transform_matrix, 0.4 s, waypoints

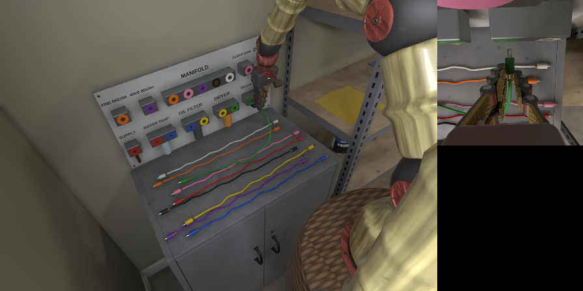R 763 -116 149, 18 3 -98, 16 -99 0, 12. Base. Camera -45 309 781, 71 -19 -68, -36 -93 -11
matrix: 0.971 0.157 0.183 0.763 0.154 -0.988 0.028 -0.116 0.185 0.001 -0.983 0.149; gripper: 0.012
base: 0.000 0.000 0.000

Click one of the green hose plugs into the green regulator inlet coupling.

matrix: 0.972 0.151 0.179 0.769 0.148 -0.989 0.029 -0.115 0.181 -0.002 -0.983 0.149; gripper: 0.000
